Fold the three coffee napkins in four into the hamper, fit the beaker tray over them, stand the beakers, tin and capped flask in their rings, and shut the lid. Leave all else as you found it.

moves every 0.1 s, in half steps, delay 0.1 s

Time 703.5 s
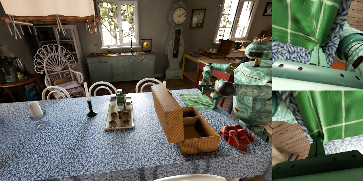C526 R674662554501600500401501510002e711608616 L673664492502600500600498499002e638589431

hold
R500500500
L500498500
hold
R500496500 L498496498
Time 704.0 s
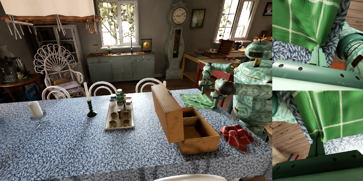C526 R673662554501600500401501510002e711607615 L673663492502600500600498499002e639588431

R490480496500498500500 L492480496
R478462493500494502500 L484460493500498502500
R472454491500492502500 L480452491
R472454491500494500500 L478450493498498502500
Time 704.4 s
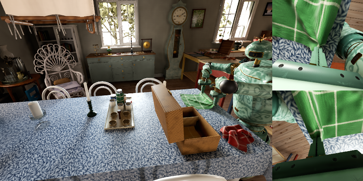C526 R669655553500600500400500506002e707605614 L670656491501600501600499500002e639583427

R472454491502494500500 L476450493498496500500
R472454493502492500500 L478450493500496500500
R472454491500492500500 L480450491500496502500
R472452491500494502500 L480450493
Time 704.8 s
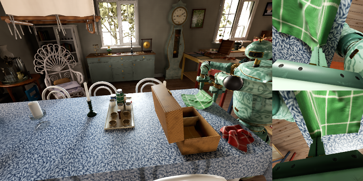C526 R664646552500600500400500502002e702601613 L665647490500600500600500502002e640577424

R474448491500494504500 L480446493498496504500
R473444489500494506500 L479444489498496506500
R475442489500494506500 L481442487498496506500
R475442489500494508500 L483442487500496506500e515468479
